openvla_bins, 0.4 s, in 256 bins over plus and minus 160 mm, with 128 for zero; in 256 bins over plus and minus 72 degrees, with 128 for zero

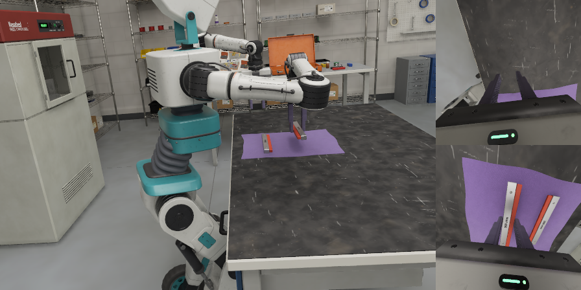R 304 -65 1381, 11 88 47, -99 9 6, 33. L 182 -181 1655, 9 94 32, 99 -6 -10, 44. Base. Camera 606, -9 -95 -31

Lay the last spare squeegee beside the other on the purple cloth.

81 130 144 129 131 129 45 128 128 128 128 128 128 87 128 128 128
